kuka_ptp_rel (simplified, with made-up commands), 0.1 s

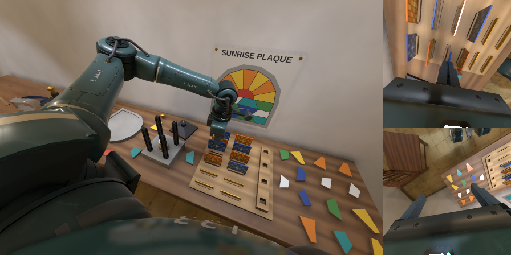R joints -13 131 35 104 -47 94 -147, 373 -303 393, 0 0 -100, 0 100 0, 110. L joints 101 46 -116 102 -85 71 -17, 458 219 94, -1 0 -100, -94 -33 1, 3. Torso joints 406. Base. Head 39 42. Camera 94 52 520, 57 46 -67, 63 -78 0

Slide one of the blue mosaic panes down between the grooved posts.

R: PTP_REL {A1 0.06, A2 0.00, A3 0.01, A4 0.06, A5 0.02, A6 0.01, A7 0.06}
L: PTP_REL {A1 1.84, A2 1.49, A3 0.69, A4 1.23, A5 1.13, A6 1.81, A7 3.90}
L: GRIP(0.0)
